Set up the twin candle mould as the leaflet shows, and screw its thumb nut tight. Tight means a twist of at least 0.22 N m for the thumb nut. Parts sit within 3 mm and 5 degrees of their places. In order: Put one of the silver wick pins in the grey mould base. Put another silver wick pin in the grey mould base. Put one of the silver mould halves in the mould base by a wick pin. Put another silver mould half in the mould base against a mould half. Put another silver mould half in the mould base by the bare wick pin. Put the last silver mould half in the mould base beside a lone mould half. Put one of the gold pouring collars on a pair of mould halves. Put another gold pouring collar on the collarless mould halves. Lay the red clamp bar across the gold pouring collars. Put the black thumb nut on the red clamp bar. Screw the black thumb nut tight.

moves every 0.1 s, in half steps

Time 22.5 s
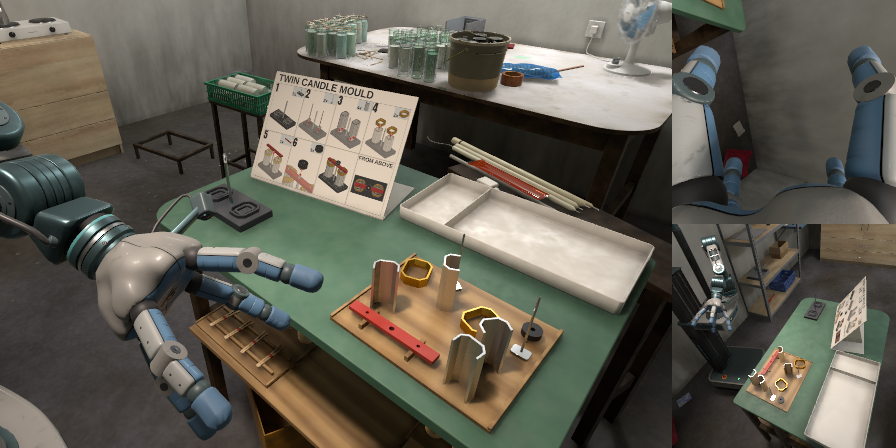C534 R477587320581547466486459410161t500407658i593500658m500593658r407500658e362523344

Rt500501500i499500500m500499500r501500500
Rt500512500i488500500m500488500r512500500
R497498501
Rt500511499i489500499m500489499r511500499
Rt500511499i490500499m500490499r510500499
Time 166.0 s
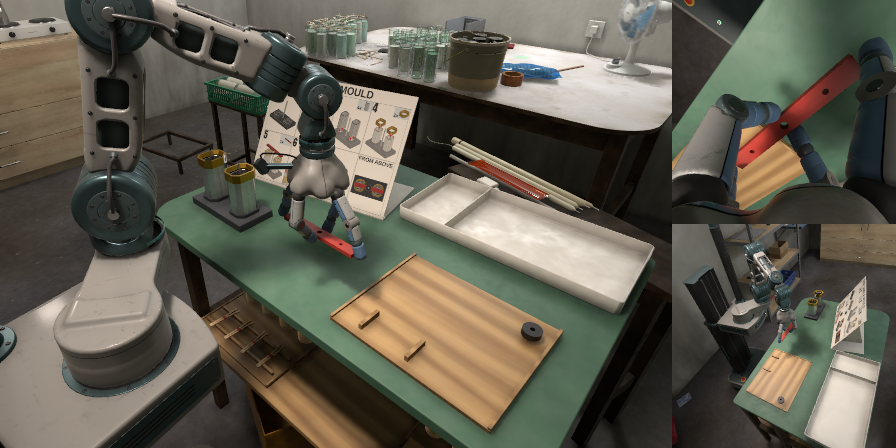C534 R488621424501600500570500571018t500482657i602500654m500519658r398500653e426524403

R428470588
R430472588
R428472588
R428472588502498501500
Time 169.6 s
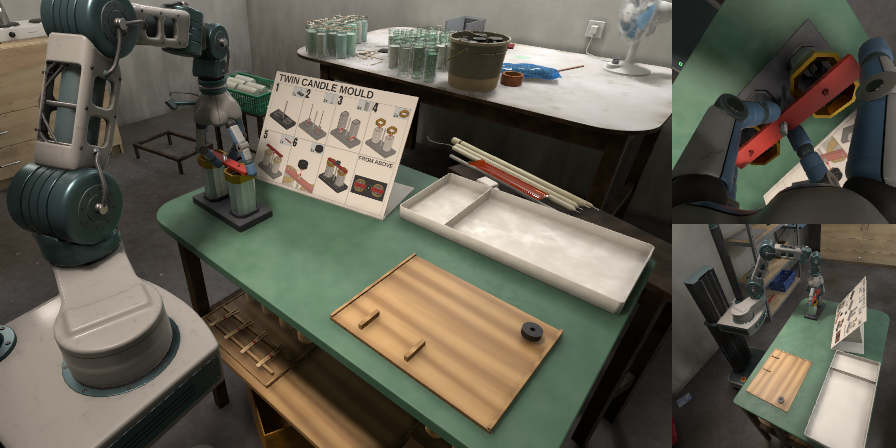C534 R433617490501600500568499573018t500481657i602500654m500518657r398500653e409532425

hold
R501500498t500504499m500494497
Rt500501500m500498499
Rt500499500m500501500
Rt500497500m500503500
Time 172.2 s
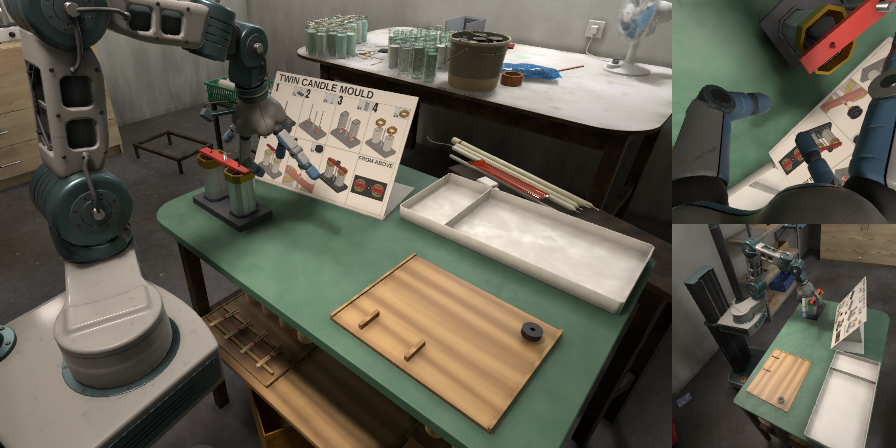C534 R466609467511596526557473577046t500467658i624500638m500532657r376500638e410523402

R594518427516490476500
R596520426510490474500
R596522426505490476500
R598520427498490478500
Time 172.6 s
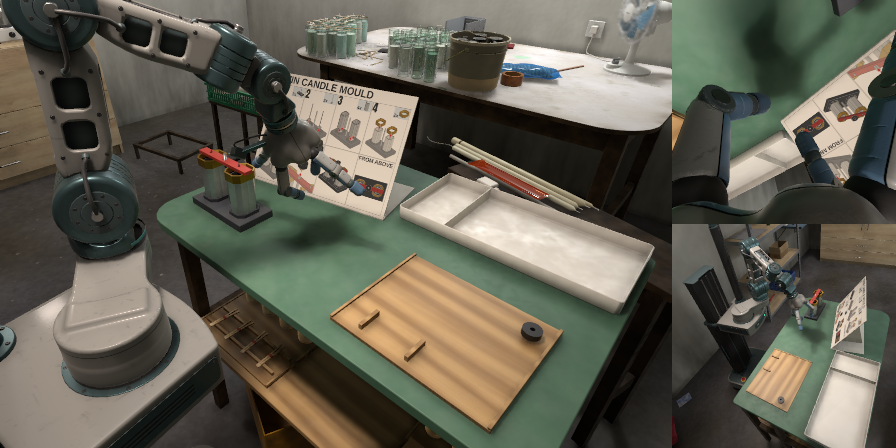C534 R486613452524590536545457578046t500467658i624500638m500532657r376500638e413523400

R600520428490490481500
R597520429485490483500
R597520429485490483500
R597520429485490483500e567514499
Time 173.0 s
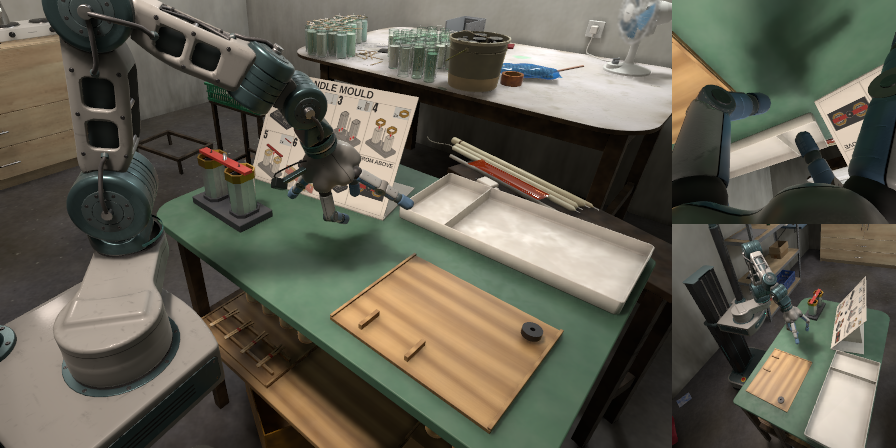C534 R507617437533589531532459585046t500467658i624500638m500532657r376500638e426523401

R598520427484490485500e566518496
R596520426483490489500
R600520428481490493500
R601520430480490501500
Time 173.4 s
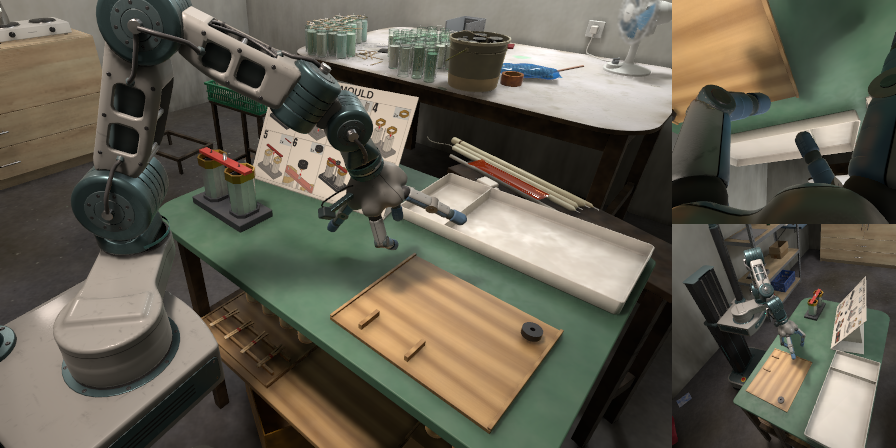C534 R529621421538590523522467592046t500467658i624500638m500532657r376500638e442527400

R599518430477490508500
R601518430476490516500
R601520430478490522500
R601520430481490527500
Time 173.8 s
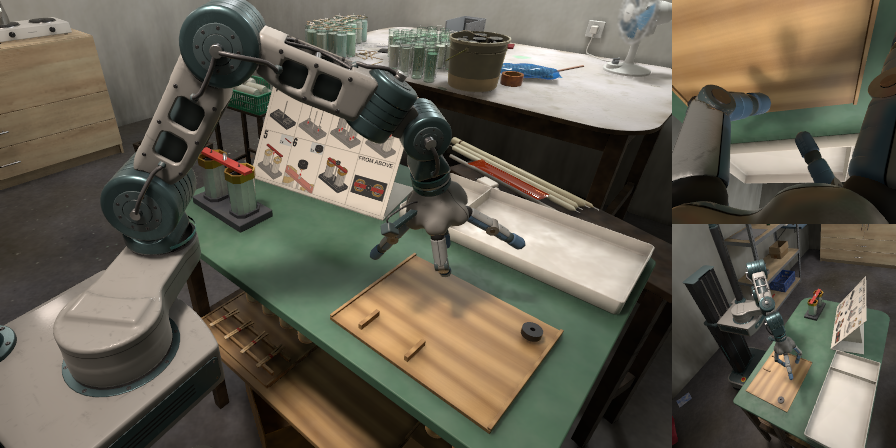C534 R550626406526596510517485597046t500467658i624500638m500532657r376500638e467534398

R599518430483490527500
R598520432487490527500
R598522432490490524500
R590522437493490517500
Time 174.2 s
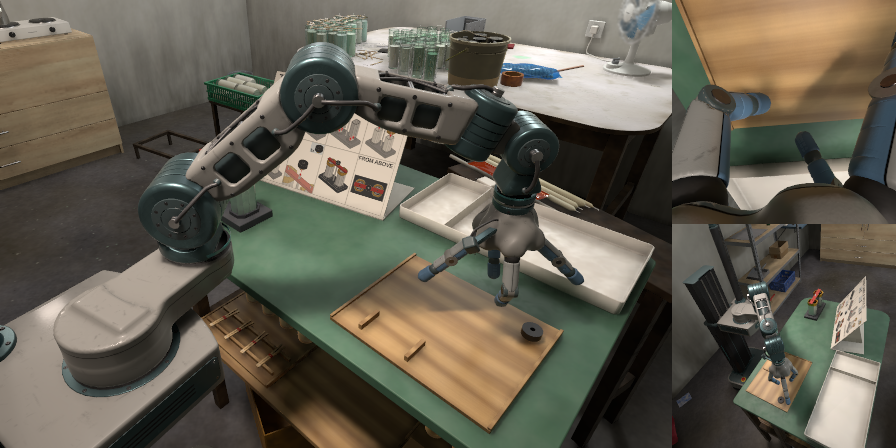C534 R570630391505600501510498599046t500467658i624500638m500532657r376500638e496548391

R573522447498494510500e585564461
R551522464499496504500
R532524478
R517518490
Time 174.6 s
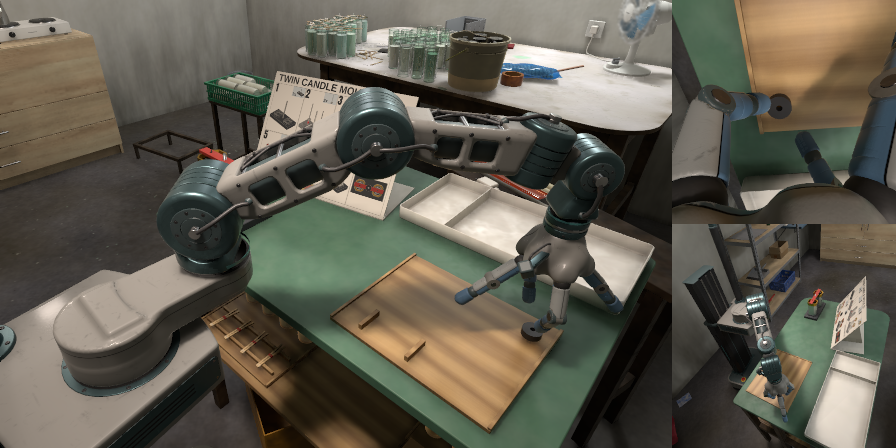C534 R581635383499600500507500600046t500467658i624500638m500532657r376500638e511559385

R506508496501500498500
hold
hold
hold
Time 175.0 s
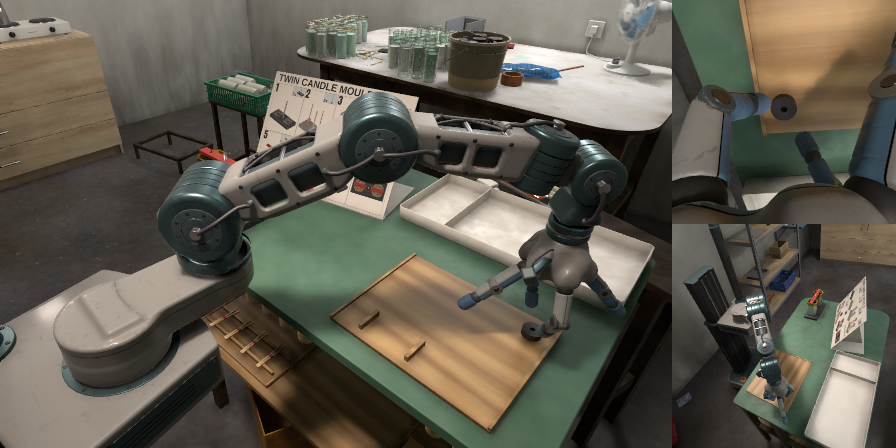C534 R582636382500600500507500600046t500467658i624500638m500532657r376500638e511560385

R498510499
R498524499
R500534500
R500536500
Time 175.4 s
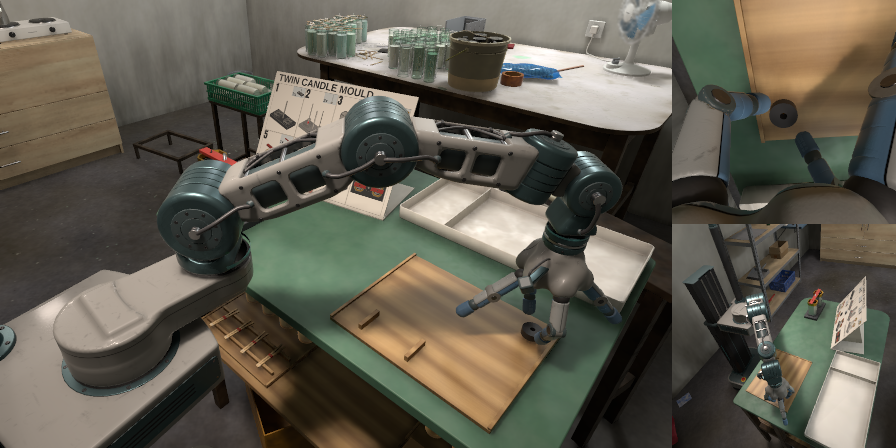C534 R582641382500600500507500600046t500467658i624500638m500532657r376500638e511561385

R498530499
R500522500
R501512498
hold
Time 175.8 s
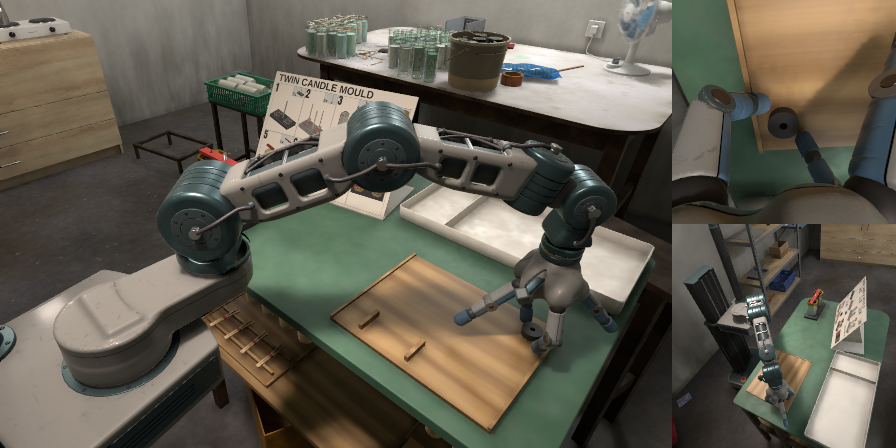C534 R582645382500600500507500600046t500467658i624500638m500532657r376500638e512563385

hold
Rt500506500m500495500
hold
Rt500506500m500495500
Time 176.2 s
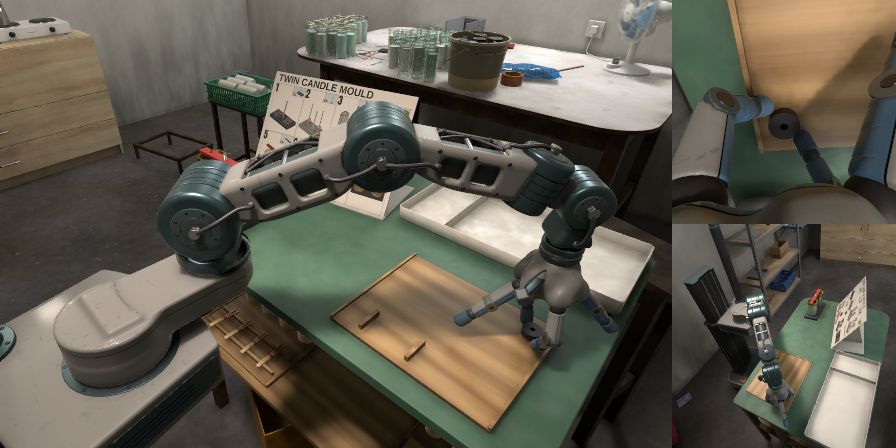C534 R582645382500600500507500600037t500472658i624500638m500528658r376500638e512563385

Rt500506500m500495500
Rt500506500m500495500
Rt500506500m500495500
Rt500502499m500497499
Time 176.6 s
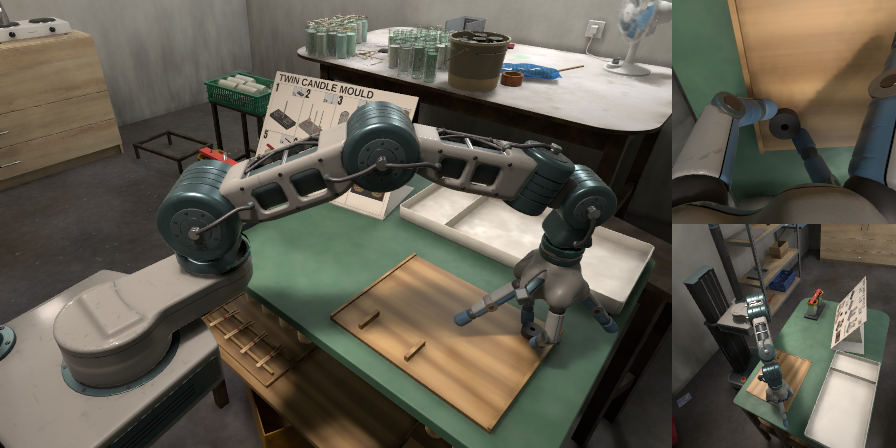C534 R582645382500600500507500600030t500477659i624500638m500526658r376500638e512563385

Rt500505497i498500502m500492496r503500503
R499498502t500507496i494500505m500488494r507500506
R500490500i493500506
R500480500t500507497i493500506m500488495r507500505
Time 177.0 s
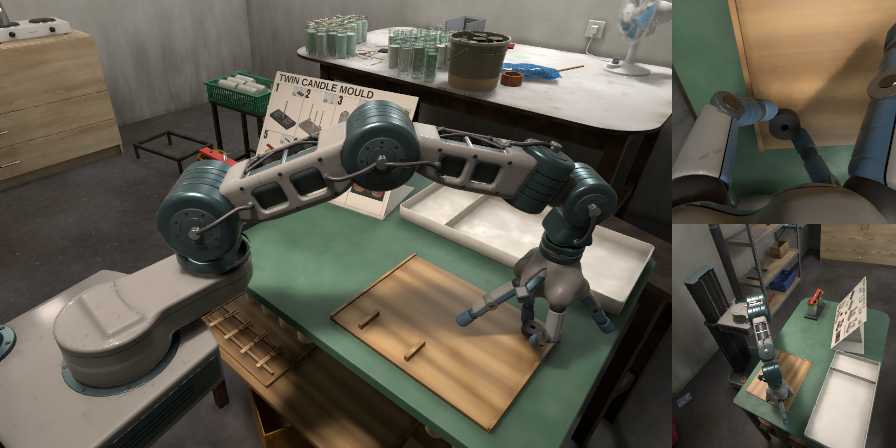C534 R582644382500600500507500600028t500477657i618500643m500525657r382500643e512562385

R500470500i493500505r507500505
R500464500i493500505r507500505
R500468500i493500505r507500505
R500474500i493500505r507500505
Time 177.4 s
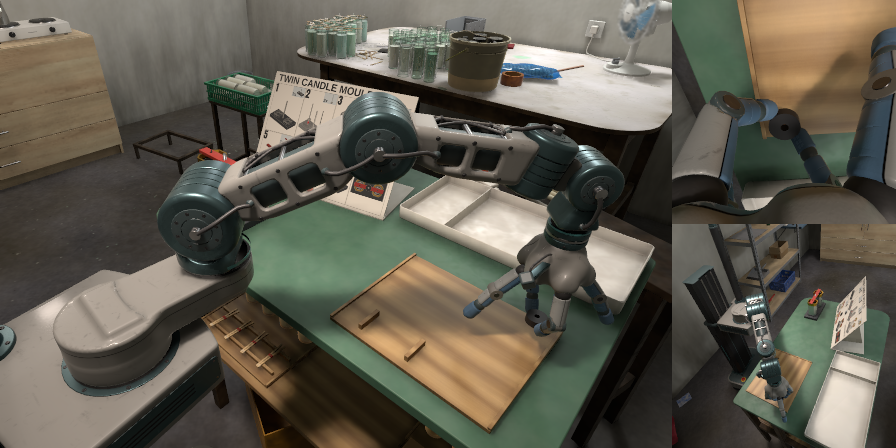C534 R582637382500600500507500600028t500477657i610500649m500525657r390500649e511560385

Ri493500505r507500504
Ri495500503r507500504
R500500500i499500500r506500503
Ri502500499r506500503
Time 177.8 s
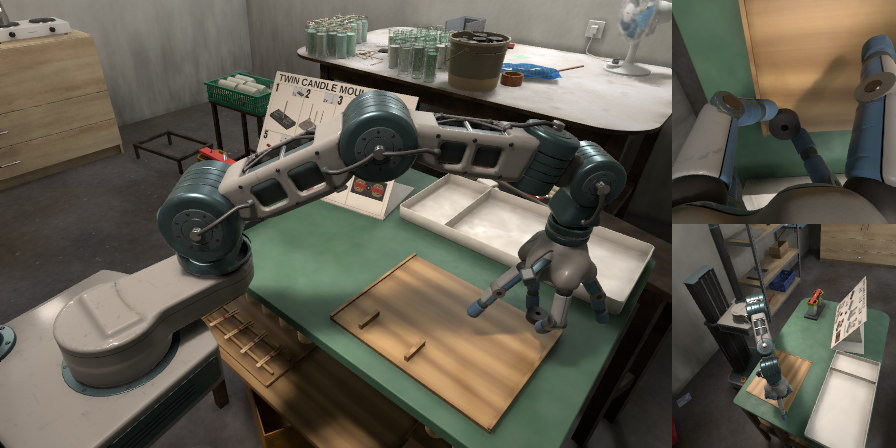C534 R582636382500600500507500600028t500477657i605500652m500525657r398500654e511559385

Ri499500500r505500502
R493494506500498500500
R481484514500494500500i499500501
R464476526500486500500i497500502r501500501
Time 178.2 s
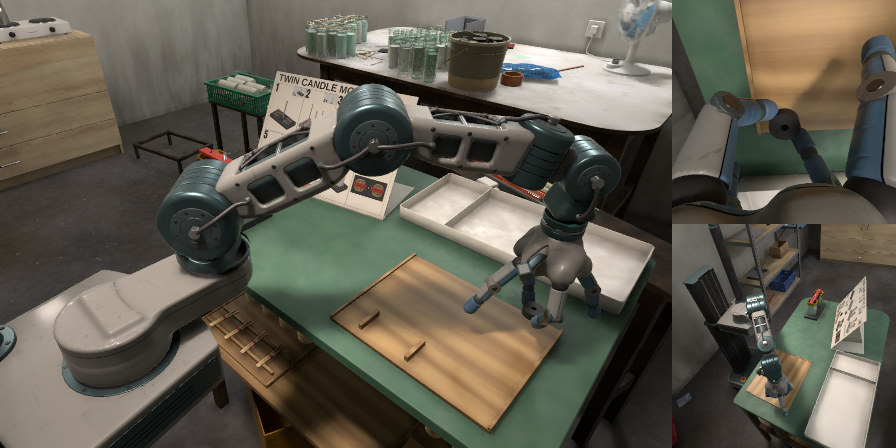C534 R579634384500600500504500600028t500477657i605500653m500525657r402500655e509557386

R446476539500482500500e446466532
R430478552500476500500i501500499
R415478563499470502500
R409478567499466502500i501500499
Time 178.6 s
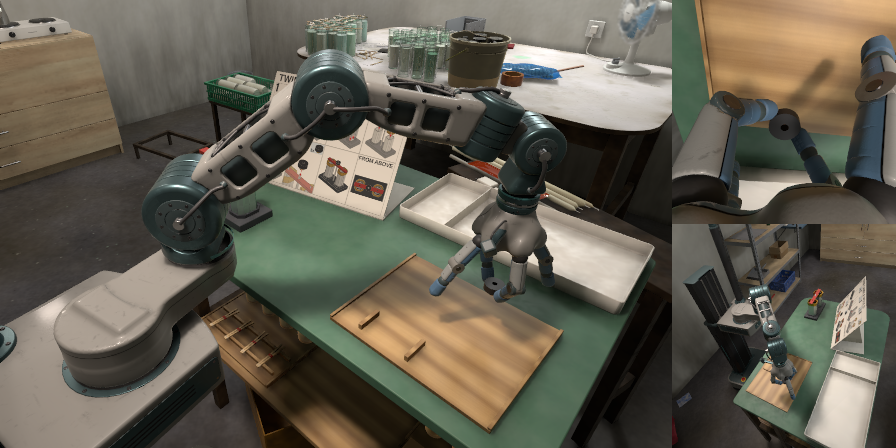C534 R564630395500600500484500599028t500477657i605500653m500525657r403500656e496548393

R409482567499464502500i498500501
R411482566499462502500
R411482566499462502500i496500502
R411482566499460502500
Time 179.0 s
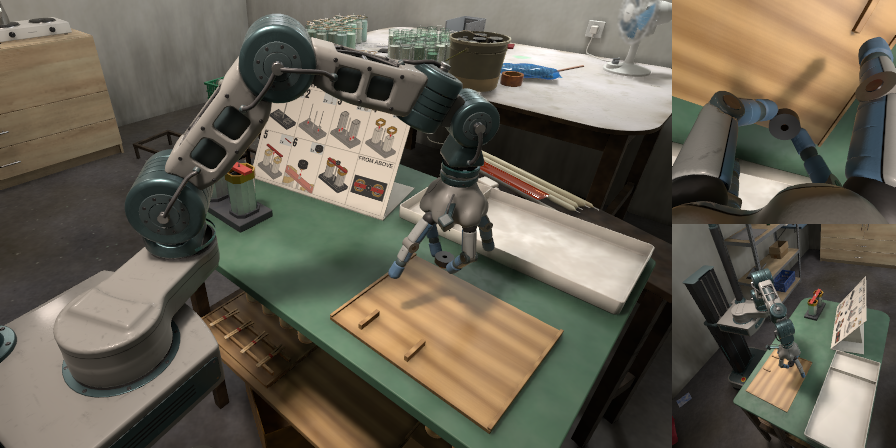C534 R545626409500600500458500591028t500477657i602500654m500525657r403500656e479539401

R412482564499458502500
R415482563499458502500i498500501
R415482563499458502500
R415482563500456500500e426484522
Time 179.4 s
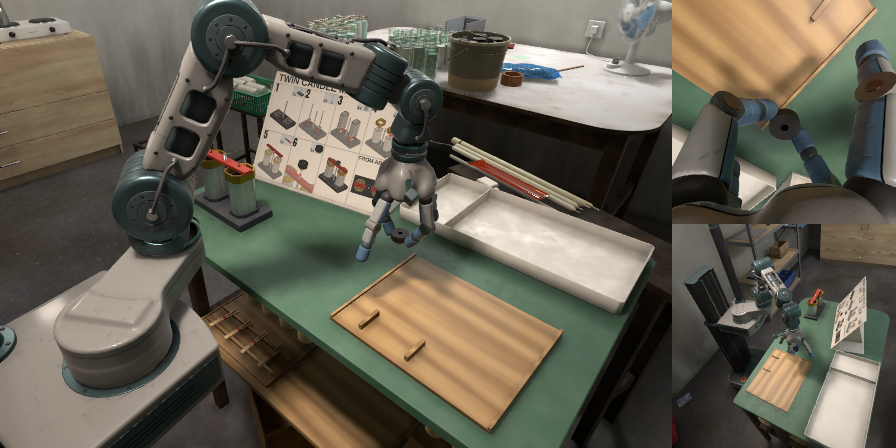C534 R526622423500600500432500573028t500477657i600500655m500525657r403500656e463532407

R415482563500456500500
R415482561499456502500
R417482562499456502500
R417484562499456502500
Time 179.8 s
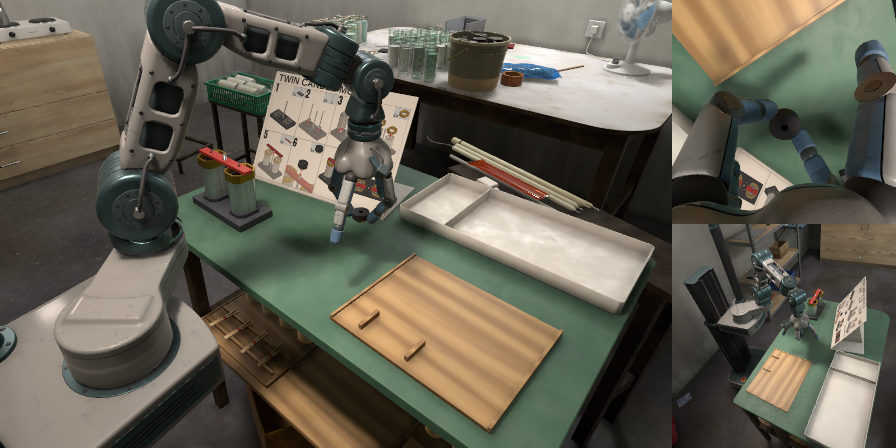C534 R509619436500600500412501547028t500477657i599500655m500525657r403500656e447529410

R415482563500456500500
R417482562502456501500
R417482562501456503500
R415484561499456502500
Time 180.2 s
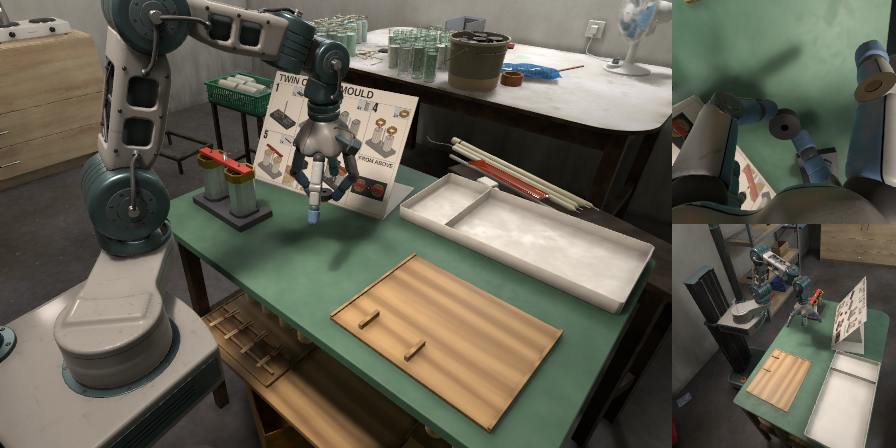C534 R491615449500600500401500516028t500477657i599500655m500525657r403500656e435526411

R415484563500458500500
R415482563500458500500
R415482563499458502500e457500511
R414482565499460502500
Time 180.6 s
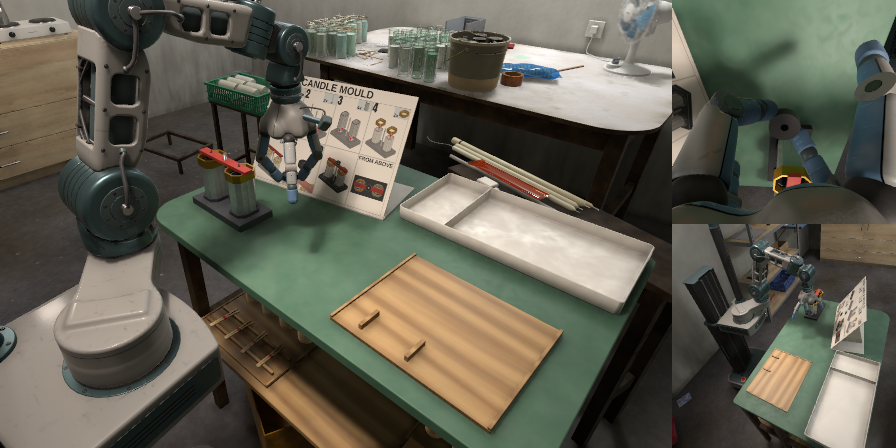C534 R472611462500600500401500485028t500477657i599500655m500525657r403500656e425526412

R411482566502460501500
R411482566502462501500
R411482566500464500500
R409484567500466500500
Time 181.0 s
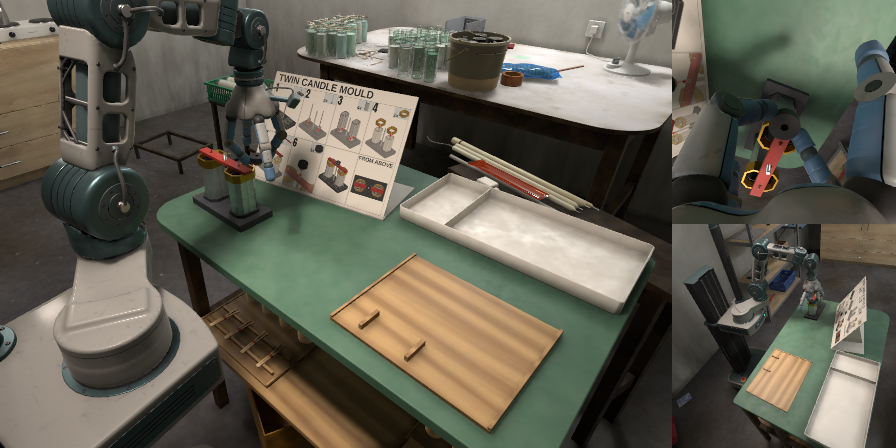C534 R453607476501600500409501458028t500477657i599500655m500525657r403500656e418526415

R411484568502468501500
R421488559501472503500
R432492551499478502500
R448502538500486500500
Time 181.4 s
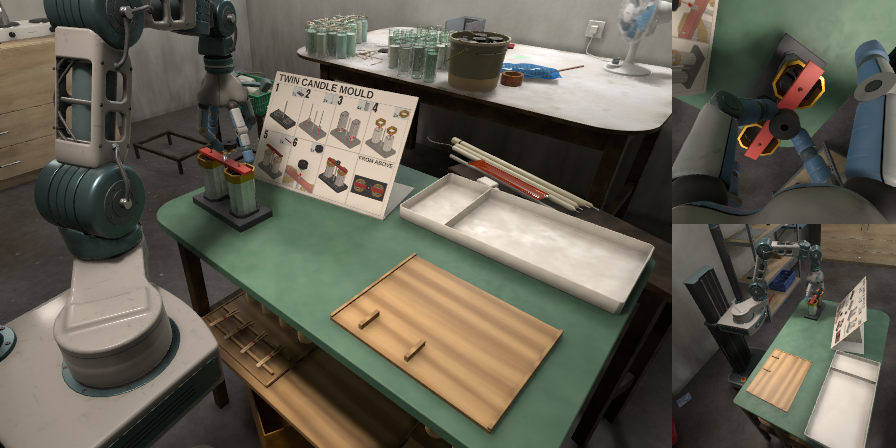C534 R437605488500600499418500442028t500477657i599500655m500525657r403500656e414527421

R467512523e485510516
R485512511502498501500
R494506504
hold
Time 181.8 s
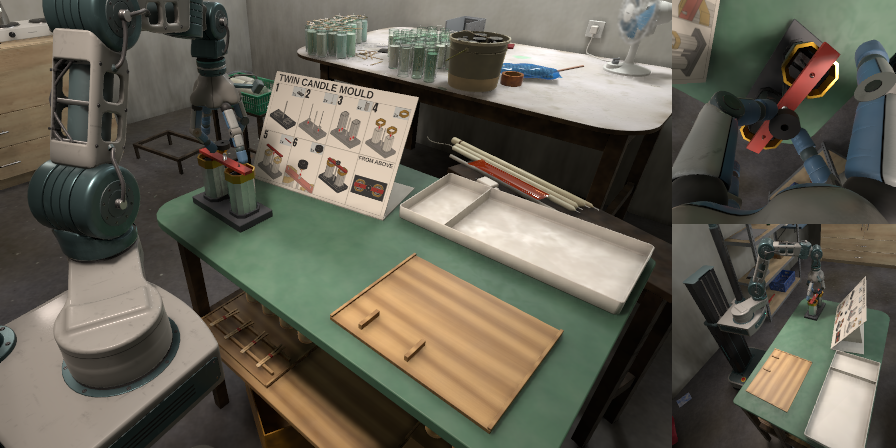C534 R433607491500600500420500441028t500477657i599500655m500525657r403500656e412529423

hold
hold
R503502499
R503508499
R500512500
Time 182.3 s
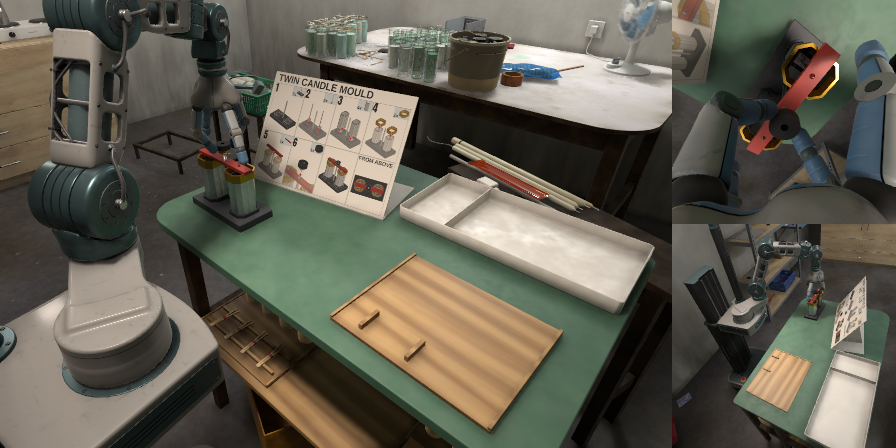C534 R434608490500600500419500441028t500477657i599500655m500525657r403500656e412529423

R500512500
R500510500
R500510500
R500512500
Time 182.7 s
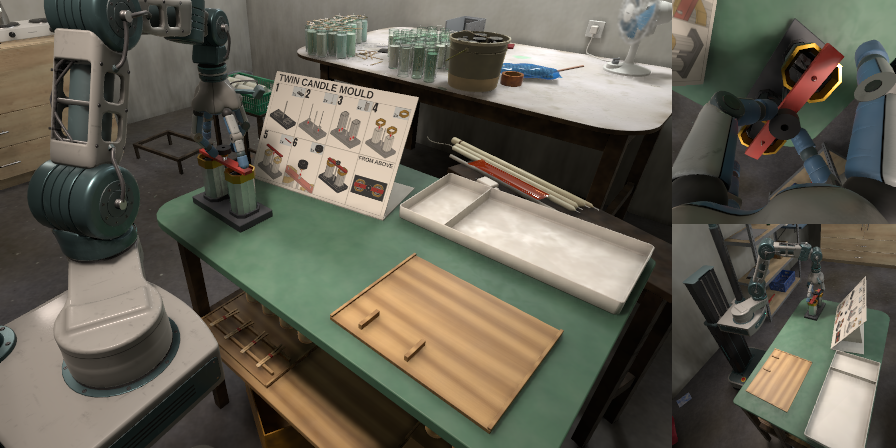C534 R434610491500600500419500441028t500477657i599500655m500525657r403500656e412529423

R500510500
hold
hold
R500504500500546500500
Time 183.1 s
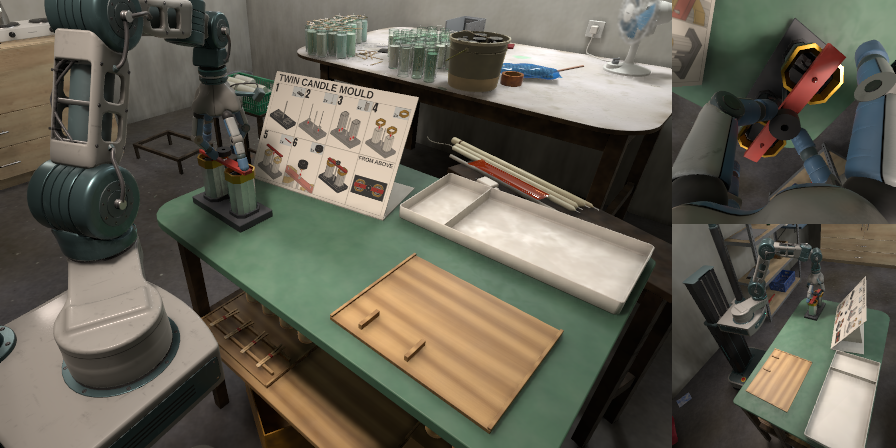C534 R434611490500600500419500441028t500478657i599500655m500525657r403500656e412529424

R500504500500594500500
R500502500500614500500
R501502498500616500500
R500504500500616500500e488508502
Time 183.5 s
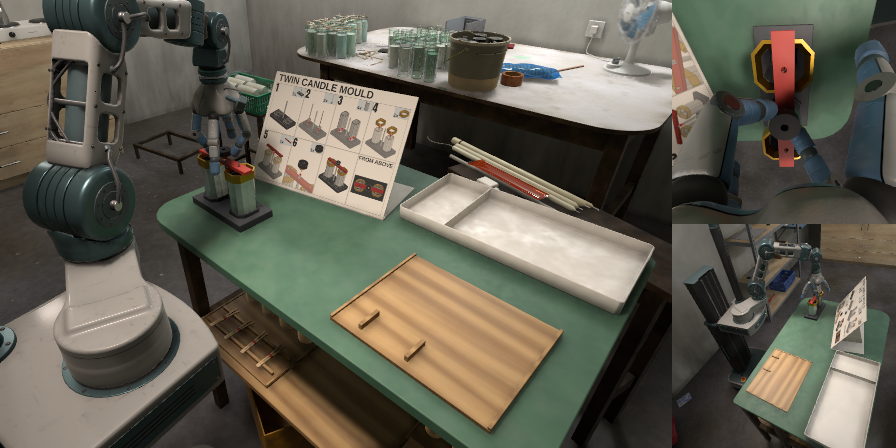C534 R434612490500600500401500511028t500477657i599500655m500525657r403500656e411530423

R500504500500616500500
R498502499500618500500
R500502500500618500500
R498502499500616500500
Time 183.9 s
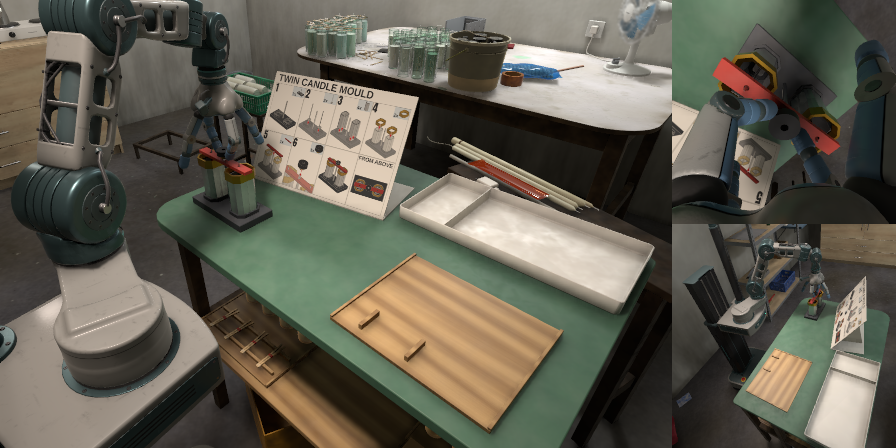C534 R434612490501600500442500582028t500477657i599500655m500524657r403500656e410531424

R498502499500616500500
R500504500499616502500
R500504500501616503500e495510502
R499502502502616501500
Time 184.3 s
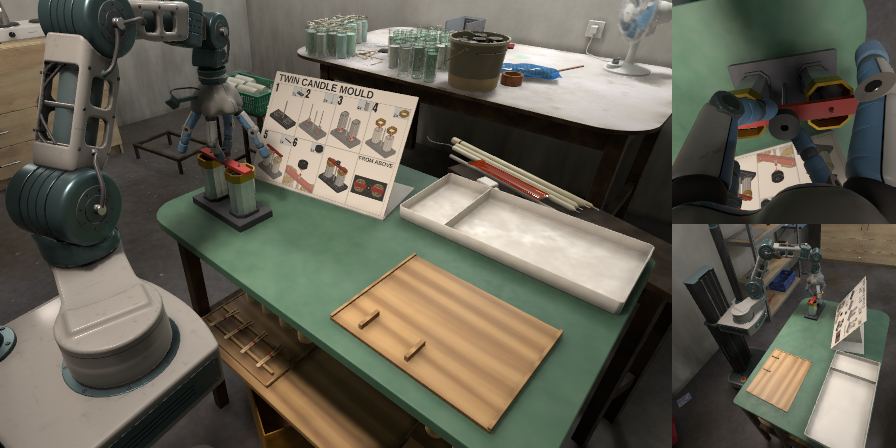C534 R433612490500600500523500597028t500477657i599500655m500524657r403500656e409532424

R497502501500616500500
R499504502500616500500
R499502502500614500500
R499502502500614500500
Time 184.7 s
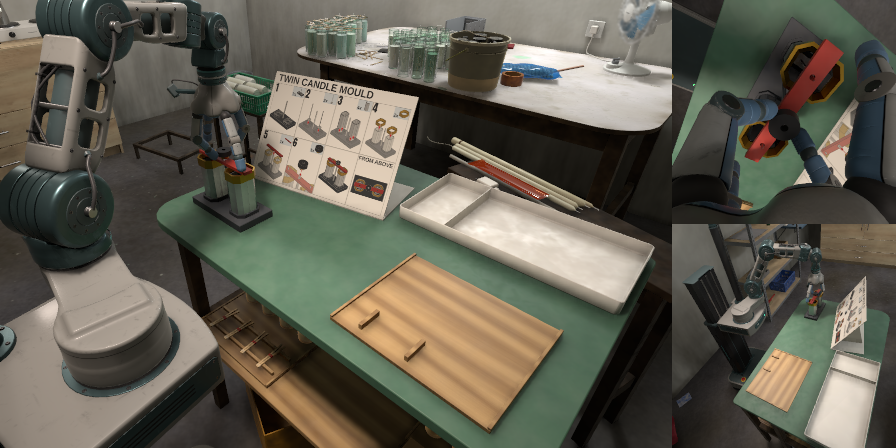C534 R433612490501600500588499547028t500477657i599500655m500524657r403500656e408533424

R499504502502616501500
R500502500502616501500
R500502500500614500500e496510500
R501504503500614500500
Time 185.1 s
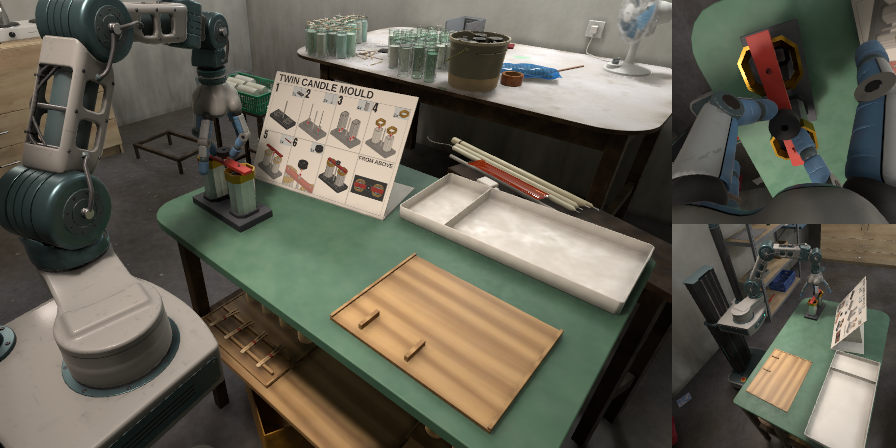C534 R433612490500600500594500466028t500477657i599500655m500524657r403500656e407534424

R501502503500616500500
R502502501502616501500
R502504501502614501500
R500502500500614500500
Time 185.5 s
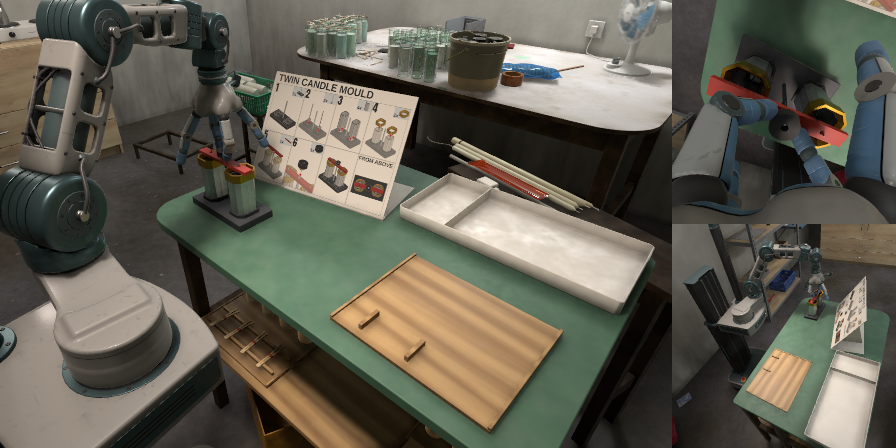C534 R433612490500600500537500407028t500477657i599500655m500525657r403500656e407535424

R502502501500608500500
R500504500500568500500
R500502500500526500500
hold
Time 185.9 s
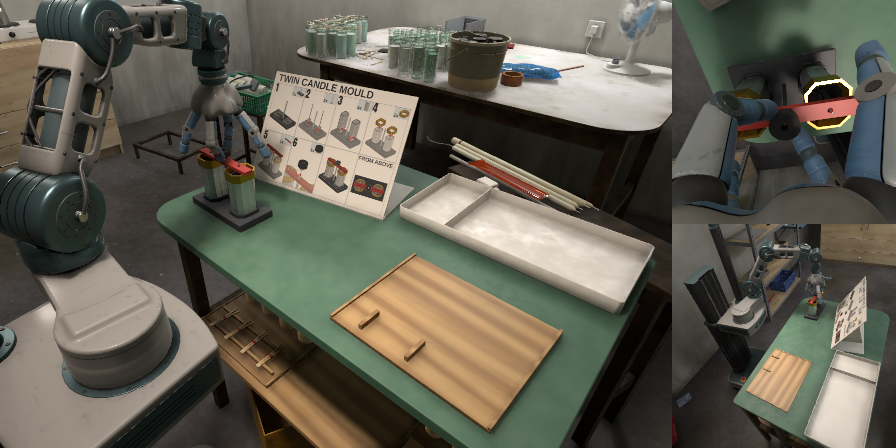C534 R433612491500600500486500401028t500477657i599500655m500525657r403500656e407535424

hold
R500502500500492500500t500505498i499500500m500491496e497506501
R500504500500478500500t500502499m500497499e497506501
R500502500500442500500t500499500i501500500m500501500
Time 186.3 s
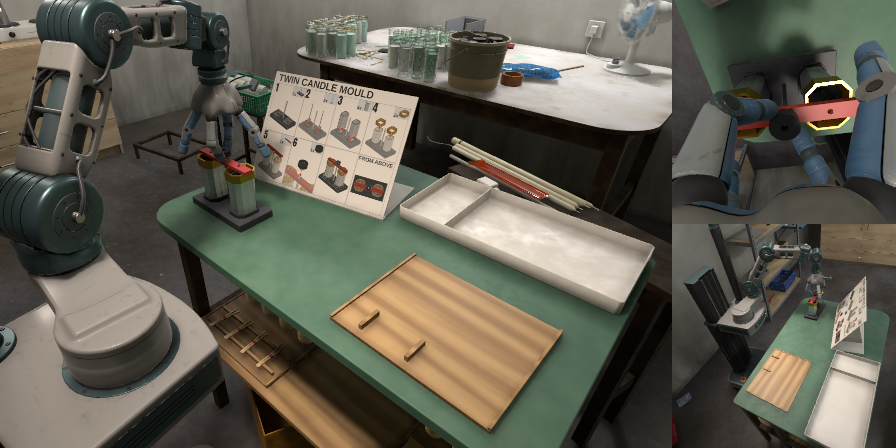C534 R433612491500600500492500400029t500477657i598500655m500525657r403500656e407535424

R500502500500406500500t500497500i501500500m500503500
R500502500500388500500t500495500m500505500
R500500500500386500500t500493500i512500493m500506500r487500493
R502498501500388500500t500495500i514500491m500504500r483500490e500500500
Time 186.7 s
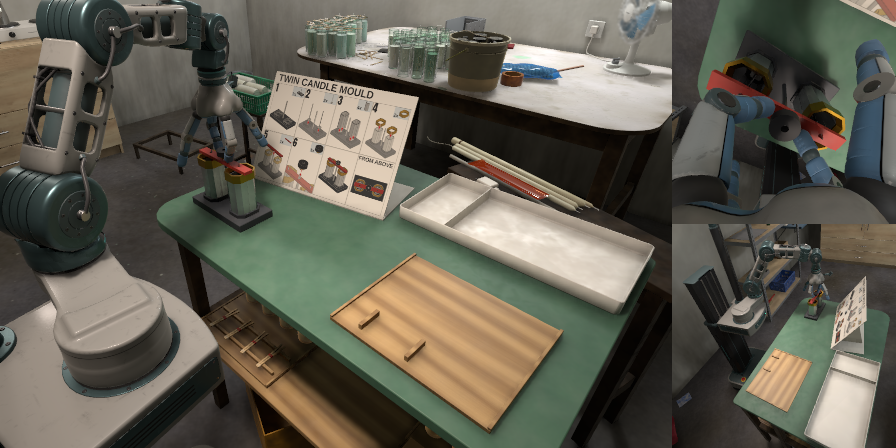C534 R433612490501600500561500421039t500472657i602500654m500530657r400500655e407534424

R502498501500388500500i514500491m500501500
R500500500500388500500i512500491r487500491
R503500499500388500500i511500491r489500491
R500498500500388500500i509500493r491500492
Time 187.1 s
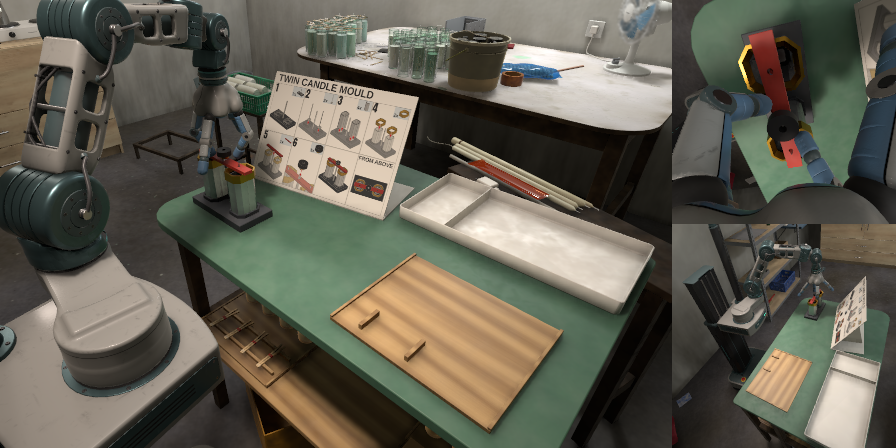C534 R434612491500600501600500492043t500469657i618500643m500531657r382500643e408534424

R498498499498388499500
R500500500498388499500r497500497
R502500501500388500500i501500499e502502501
R500500500500388500500
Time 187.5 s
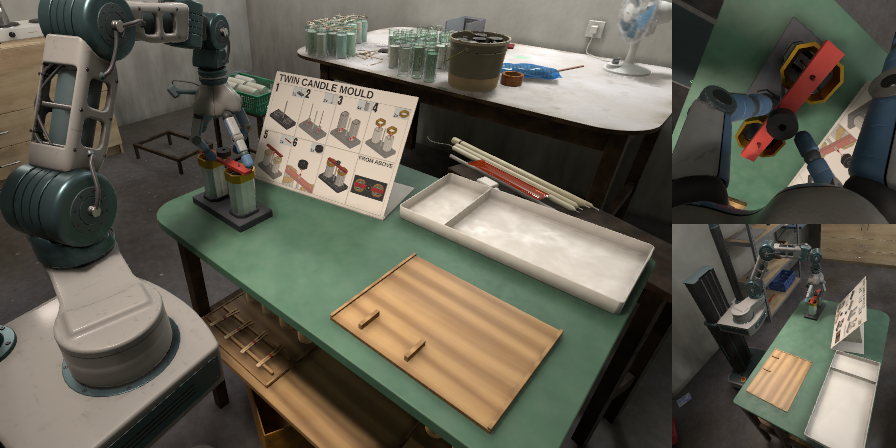C534 R434612491500600500574500568043t500469657i624500638m500531657r376500639e408533424

R498500499500388500500
R500500500498388499500
R503500499498388499500
R500498500500388500500
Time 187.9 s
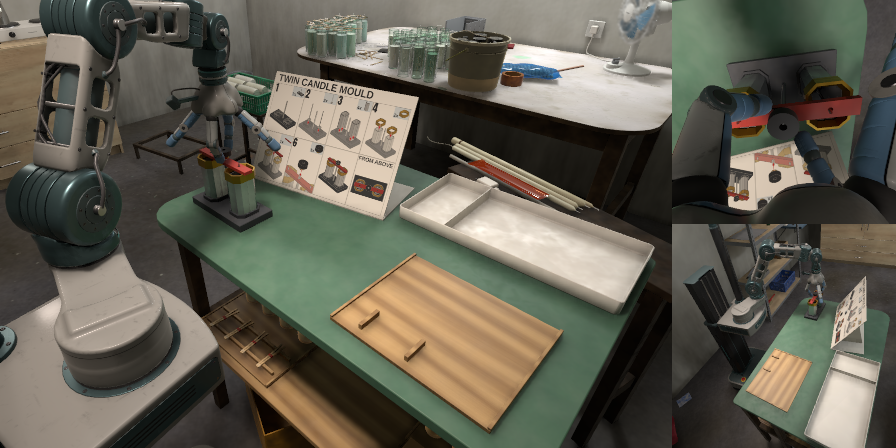C534 R434612491500600500500500600043t500469657i624500638m500531657r376500638e409532424

R500498500500388500500
R500500500500388500500e499500502
R500500500500388500500
R498498499500388500500
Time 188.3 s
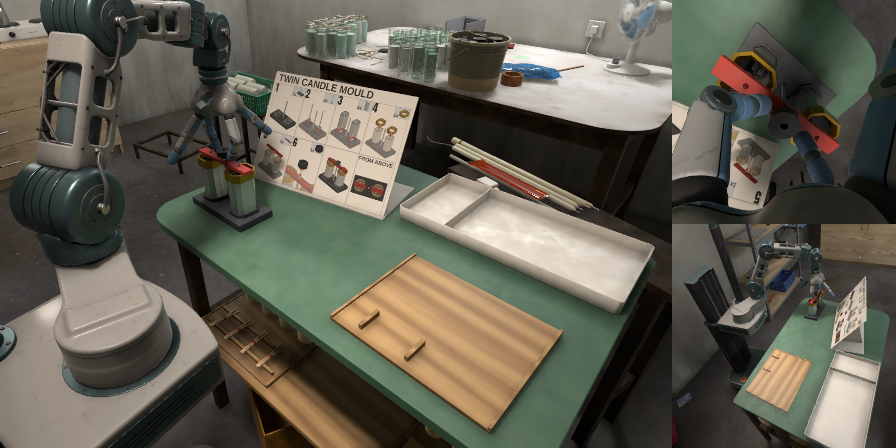C534 R433612491500600500426500567043t500469657i624500638m500531657r376500638e410531424

R503500499500388500500
R503500499500388500500
R498498499500388500500
R498498499500388500500
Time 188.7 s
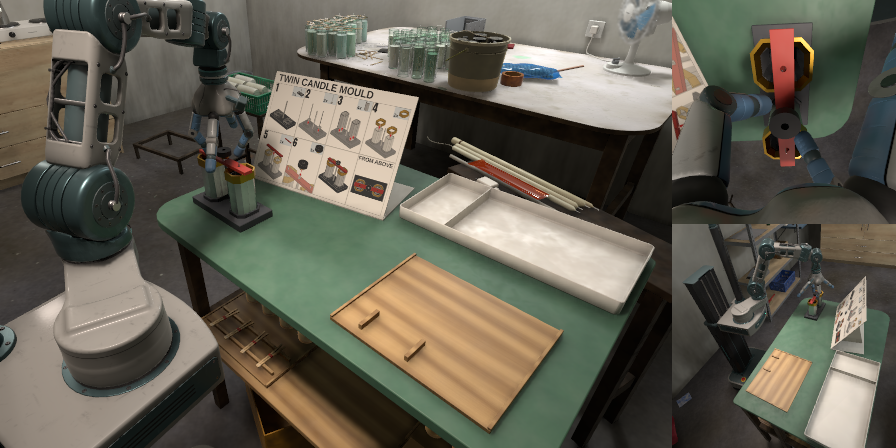C534 R433612491500600500400500491043t500469657i624500638m500531657r376500638e412530424

R502500501501394498500e500498500
R502500501501416498500
R498500499500442500500t500505500m500495500
R500500500500472500500
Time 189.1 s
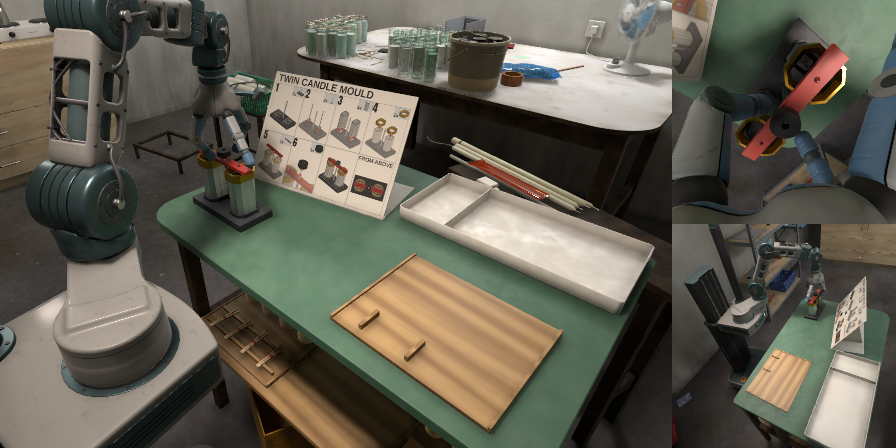C534 R433611491500600500425500434041t500470657i624500638m500530657r376500638e412529424

R502500501500492500500t500505500
R500500500t500505500m500495500
Rt500505500m500495500
Rt500505500m500499500
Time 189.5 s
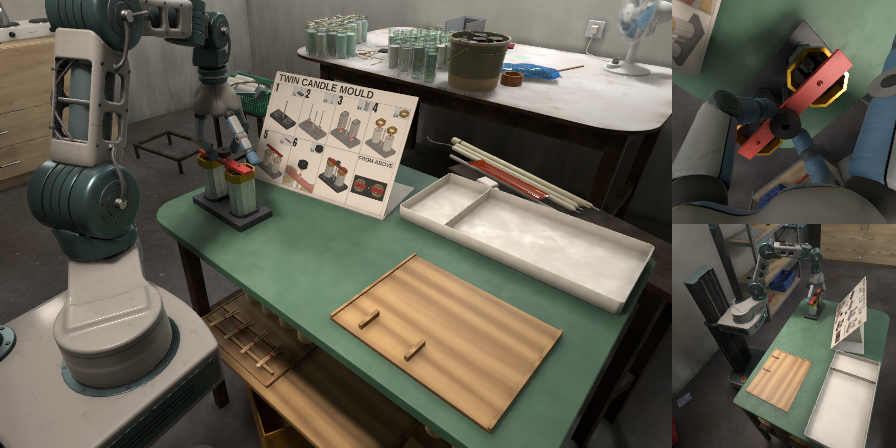C534 R434612491500600500427500431030t500477658i624500638m500526658r376500638e412529424

R500500500t500502499m500495498r501500501
Rt500505497i497500502m500489495r505500504
Rt500509495i493500506m500483492r507500506
Rr507500505
Rt500509496i493500505m500484493r507500505
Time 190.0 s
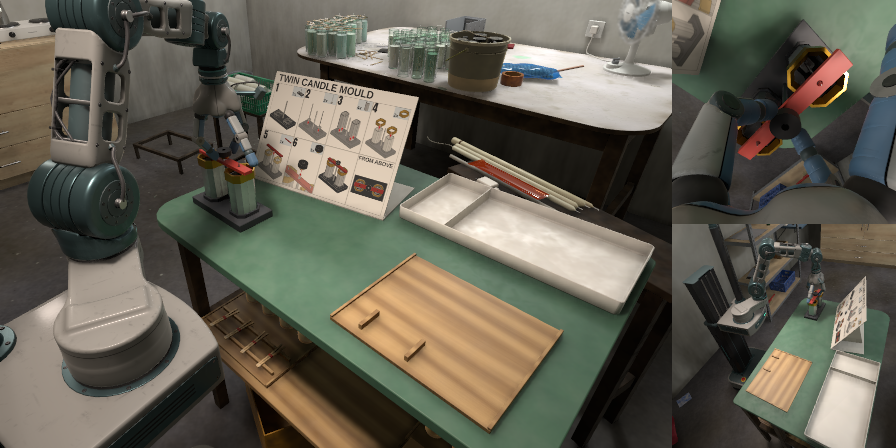C534 R433612491500600500427500432028t500478657i619500643m500524657r382500643e412529424

Ri493500505r507500505
R500500500500508500500i493500505r507500505
R500500500500548500500i493500505r507500505
R500500500500590500500i493500505r507500504
